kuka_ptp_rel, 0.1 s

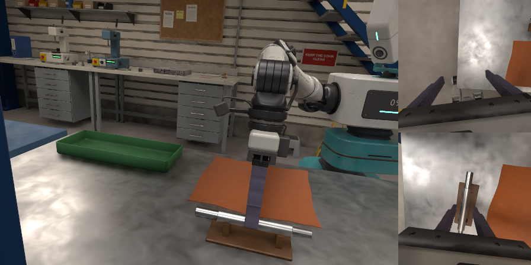R joints -55 140 25 47 -43 74 -90, 589 -511 57, 14 -3 -99, -97 20 -15, 50. L joints 139 -6 -115 56 -34 98 -126, 439 -38 240, 0 0 -100, 0 -100 0, 128. Torso joints 248. Base. Camera 1039 -613 354, -95 -3 -30, -5 100 7

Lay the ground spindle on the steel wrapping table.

R: PTP_REL {A1 0.01, A2 -0.07, A3 -0.06, A4 0.24, A5 -0.03, A6 -0.22, A7 0.09}
L: PTP_REL {A1 0.03, A2 0.03, A3 0.01, A4 0.07, A5 0.00, A6 -0.03, A7 0.03}
